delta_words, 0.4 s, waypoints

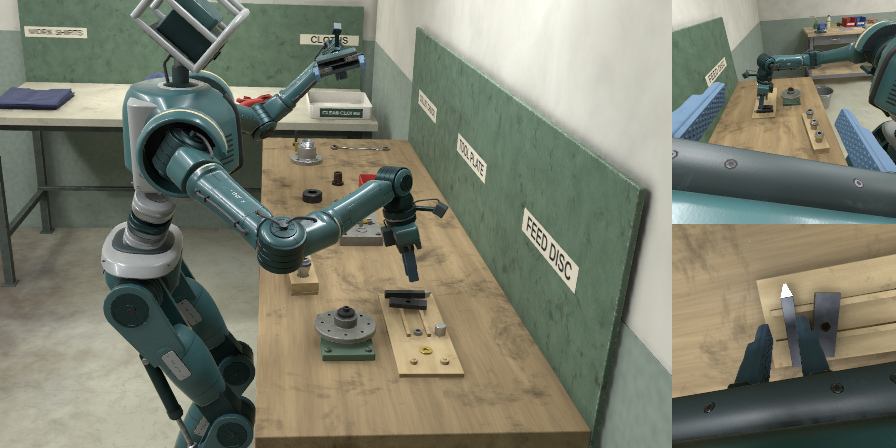R 188 686 1484, 24 97 0, 12 -3 -99, 25. L 25 359 2010, 6 7 -100, -96 28 -4, 110. Base. Camera 758, 1 36 93, 100 -4 0

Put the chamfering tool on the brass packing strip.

R right 1 down 17 near 7 tipaway 1 cw 3 B500500500
